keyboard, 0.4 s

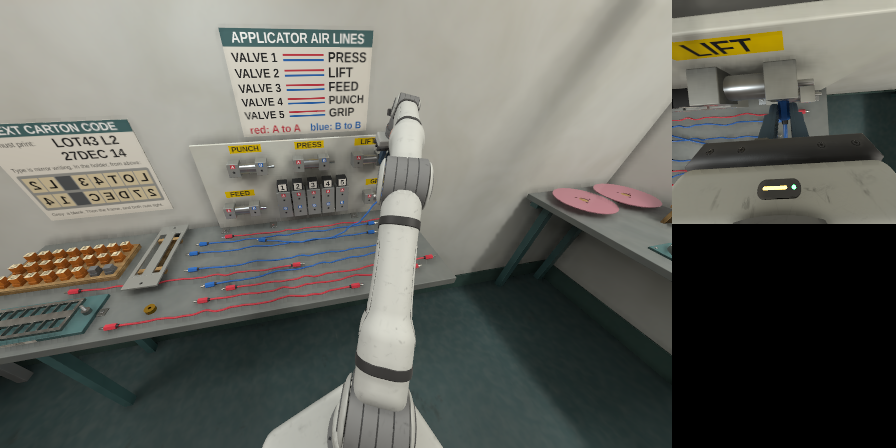R 185 322 843, -10 89 45, 98 1 20, 15. Base. Head -29 37. Camera 600, 0 60 80, 100 0 0

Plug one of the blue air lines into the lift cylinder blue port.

> d2 s11 x15
